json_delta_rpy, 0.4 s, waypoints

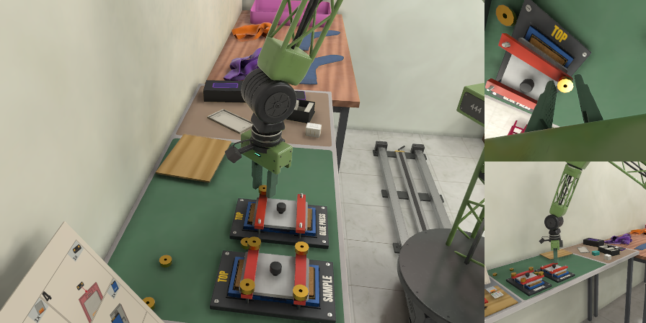R 833 -11 870, 0 0 -100, 39 -92 0, 33. Base. Camera 1140 674 1470, -29 -77 -57, -94 34 0

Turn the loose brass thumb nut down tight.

{"arm": {"position": {"x": 0.6, "y": 0.0, "z": -0.7}, "rotation": {"roll": 0.0, "pitch": 0.1, "yaw": 37.6}, "grip": 0.31}, "base": {"forward": -0.2, "left": -0.2, "turn_left": 0.0}}
